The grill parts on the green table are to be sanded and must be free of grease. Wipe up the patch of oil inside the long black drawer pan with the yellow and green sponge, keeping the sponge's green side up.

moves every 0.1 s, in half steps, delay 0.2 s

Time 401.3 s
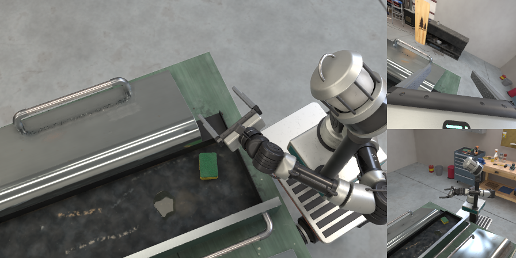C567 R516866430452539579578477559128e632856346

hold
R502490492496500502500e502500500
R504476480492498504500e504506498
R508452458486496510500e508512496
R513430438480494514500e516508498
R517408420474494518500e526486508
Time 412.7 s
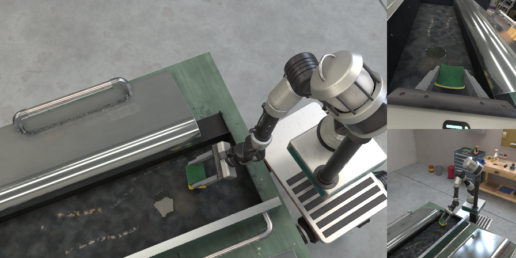C567 R494943392426566486481500598074e576816428

R448540462498482500500e434560551
R462542478500484500500e442558553
R474538486e452552548
R486526494500492502500e468536536
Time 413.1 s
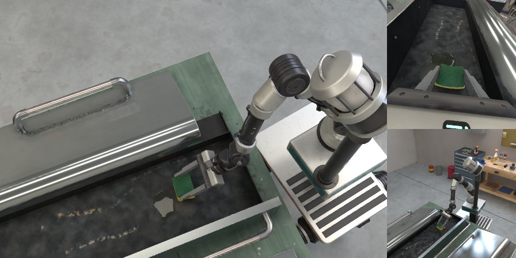C567 R484948383428566477470500595074e567824431

R494516496
R498510498498498500500
hold
R498506500
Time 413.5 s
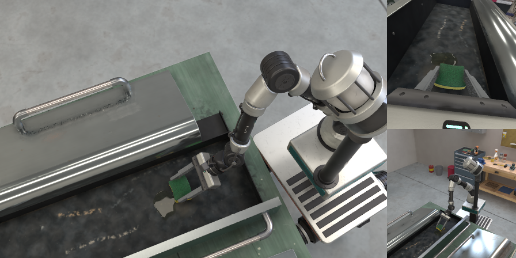C567 R481951382429565474465499594075e561830437

hold
R490506498
R476506492e488516506
R456506484e478528510
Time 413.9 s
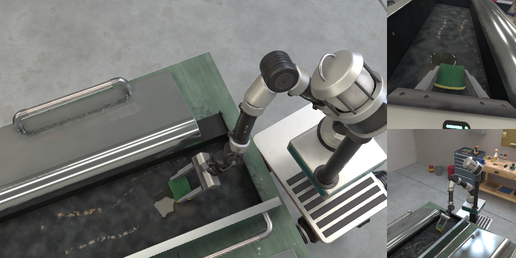C567 R481951382429565474466500594075e561831438

R438506477500500500500e472538510
R424504473e470540496
R416504471500500502500
R416504467
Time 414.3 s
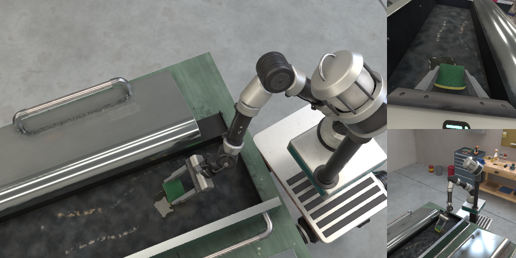C567 R474951379429565474465500594075e558834439

R416504465
R430504457
R450504444
R477504434
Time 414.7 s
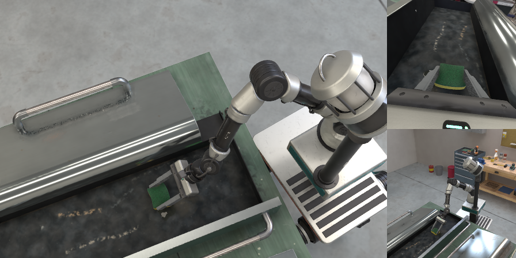C567 R460951374428565474465500594075e554839435

R505504424
R531506430
R554506448
R572506475
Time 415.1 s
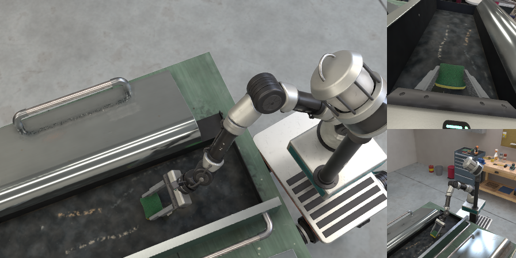C567 R456951364428564474465500594075e552842426

R582506499
R588506517
R590506527
R590506529500500496500
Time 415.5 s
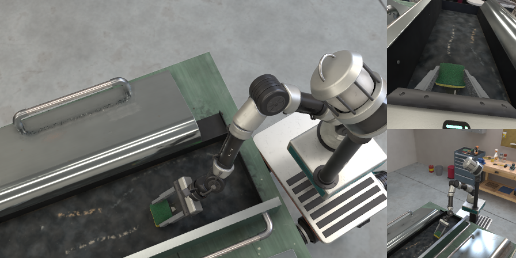C567 R467951360428564474465500594075e554839423

R588506531
R580502531
R566494531502502496500
R552478534502506496500
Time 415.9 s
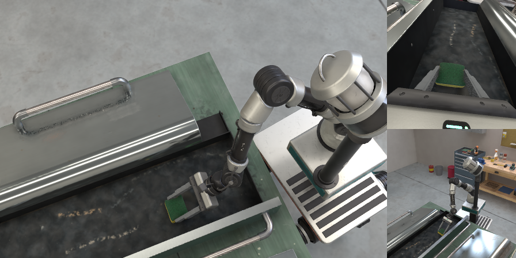C567 R480951365428564474465500594075e557835428

R542460542502510496500
R538450556500514498500
R541456572500516498500
R541470576500516498500
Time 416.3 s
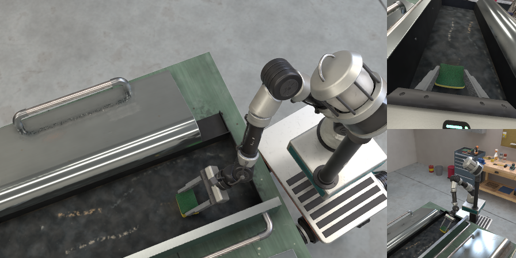C567 R489947370429566476468500595075e562829431

R537482568500514500500
R526490548500510500500
hold
hold
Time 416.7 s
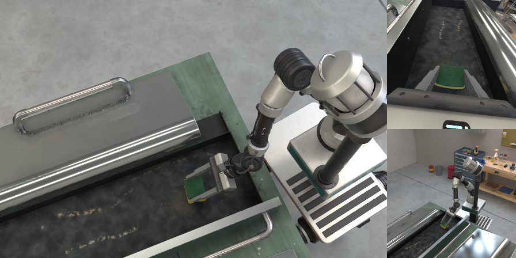C567 R495942382427566482477500597074e570821434

R500500502502502500500
R500500502
hold
hold
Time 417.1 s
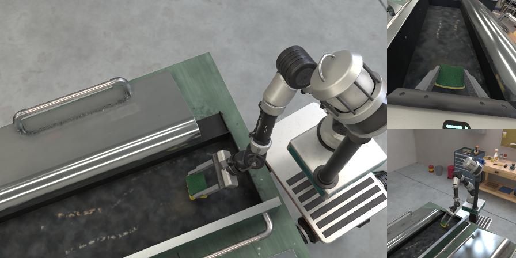C567 R496942384427566484478500598074e572820435

R508500512500502500500
R516500526500506500500
R530500550500512498500
R541500568500518498500
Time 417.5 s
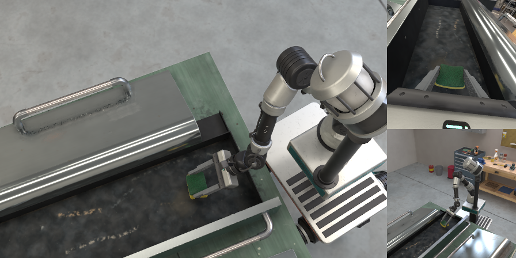C567 R497942385427566484479500598074e572819435

R549504578500520498500
R547510576500520500500
R539524562500516500500
R526538544
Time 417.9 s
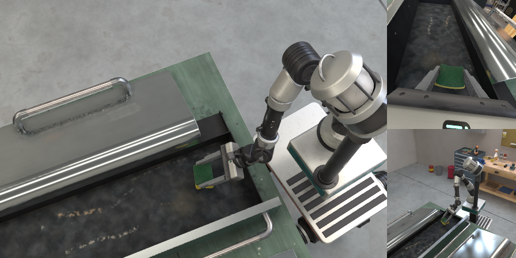C567 R503942395426567491488500599074e576817437

R516544526500506498500
R508542512e462530502
R504528504
hold
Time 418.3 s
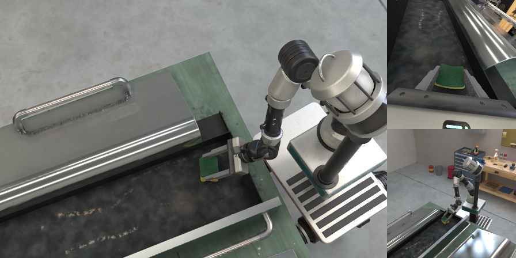C567 R508947403426567495494500600074e573819440

hold
hold
hold
R500502500500500500540
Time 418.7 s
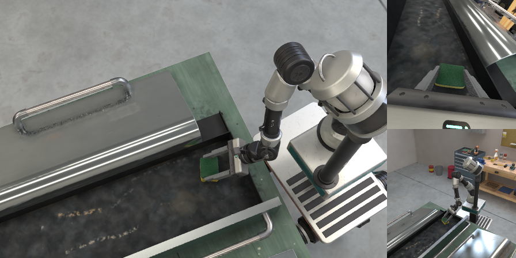C567 R508950403426567496494500600075e570821440

R500502500500500500540
R500500500500500500540
R500498500500500500521
hold
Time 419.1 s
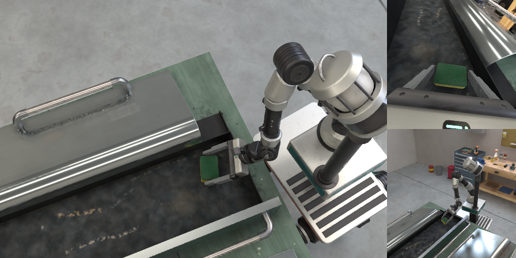C567 R508950403426567496494500600115e570822440

hold
R498492500
R498478500
R498456500
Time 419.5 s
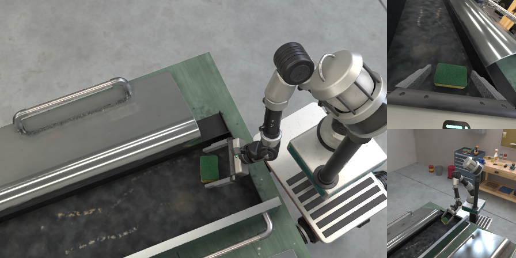C567 R508950403426567496494500600128e570821440

R500434500
R500416500
R502402500
R502396500
